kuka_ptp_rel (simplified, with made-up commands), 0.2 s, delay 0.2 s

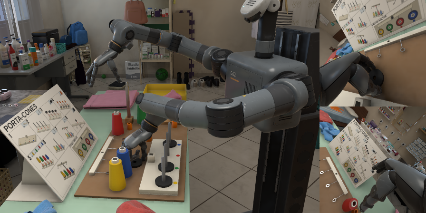R joints 71 87 -49 92 -94 73 -156, 600 -297 272, 0 0 -100, 100 0 0, 96, tips 17 -13 122, 29 106 123, 6 107 125, -18 107 121. L joints 83 34 -80 92 -130 77 -92, 553 -48 25, 1 0 -100, -99 -11 -1, 53, tips 16 -9 124, 26 -78 125, 6 -78 125, -13 -40 66. Torso joints 559. Camera 749 888 623, -29 -88 -37, -95 32 -3

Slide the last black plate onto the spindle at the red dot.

R: PTP_REL {A1 0.00, A2 0.14, A3 0.05, A4 0.21, A5 0.03, A6 0.02, A7 0.10}
L: PTP_REL {A1 2.06, A2 2.51, A3 1.69, A4 2.53, A5 2.91, A6 0.75, A7 -2.64}
L: GRIP(36.8)
L: SET_thumb({thumb_x -0.3, thumb_y -1.1, thumb_z 0.2})
L: SET_index({index_x 0.0, index_y 2.0, index_z -0.9})
L: SET_middle({middle_x 0.0, middle_y 1.2, middle_z -0.6})
L: SET_ring({ring_x -0.1, ring_y -0.1, ring_z -2.6})
